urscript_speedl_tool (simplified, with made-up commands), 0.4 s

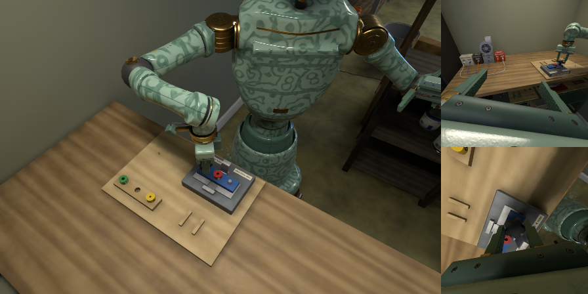R -42 659 475, 0 100 0, -10 0 100, 41. L 525 492 509, -71 17 -68, -64 25 73, 110. Base. Camera 750, 0 78 63, 100 0 0

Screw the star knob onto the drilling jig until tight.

right: speedl(in_tool([0.000, -0.002, 0.000, 0.01, 0.00, 2.05]), a=5)
right: rq_move(184)
left: speedl(in_tool([0.000, 0.000, 0.000, 0.00, 0.00, 0.00]), a=5)
left: rq_move(0)
set_base([0.000, 0.000, 0.000])
